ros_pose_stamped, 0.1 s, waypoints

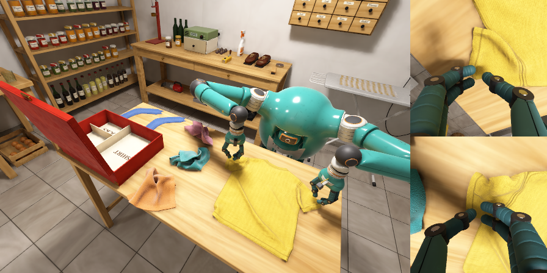R 421 -203 63, -1 2 -100, -41 91 2, 6, tips 0 -12 145, 12 11 146, -12 11 146. L 436 189 56, 0 1 -100, -55 -84 -1, 10, tips 0 14 145, 12 -13 146, -12 -13 147. Base. Camera 1075 -7 714, -68 -37 -63, -51 86 5
right_pose: {position: {x: 0.4214, y: -0.2032, z: 0.0626}, orientation: {x: 0.209, y: -0.978, z: -0.011, w: 0.002}}
right_gripper: {position: 0.0058}
right_thumb: {thumb_x: 0.0000, thumb_y: -0.0121, thumb_z: 0.1452}
right_index: {index_x: 0.0115, index_y: 0.0110, index_z: 0.1464}
right_middle: {middle_x: -0.0115, middle_y: 0.0107, middle_z: 0.1464}
left_pose: {position: {x: 0.4358, y: 0.1887, z: 0.0557}, orientation: {x: -0.959, y: 0.284, z: 0.003, w: 0.005}}
left_gripper: {position: 0.0100}
left_thumb: {thumb_x: 0.0000, thumb_y: 0.0140, thumb_z: 0.1455}
left_index: {index_x: 0.0115, index_y: -0.0127, index_z: 0.1461}
left_middle: {middle_x: -0.0115, middle_y: -0.0134, middle_z: 0.1466}
base: {forward: 0.0000, left: 0.0000, turn_left: 0.000}

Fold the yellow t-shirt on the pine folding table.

right_pose: {position: {x: 0.4170, y: -0.2035, z: 0.0626}, orientation: {x: 0.190, y: -0.982, z: -0.011, w: 0.001}}
right_gripper: {position: 0.0070}
right_thumb: {thumb_x: 0.0000, thumb_y: -0.0118, thumb_z: 0.1455}
right_index: {index_x: 0.0115, index_y: 0.0117, index_z: 0.1472}
right_middle: {middle_x: -0.0115, middle_y: 0.0109, middle_z: 0.1461}
left_pose: {position: {x: 0.4348, y: 0.1904, z: 0.0537}, orientation: {x: -0.959, y: 0.282, z: 0.005, w: 0.005}}
left_gripper: {position: 0.0092}
left_index: {index_x: 0.0115, index_y: -0.0130, index_z: 0.1462}
left_middle: {middle_x: -0.0115, middle_y: -0.0135, middle_z: 0.1469}
base: {forward: 0.0002, left: 0.0000, turn_left: 0.000}
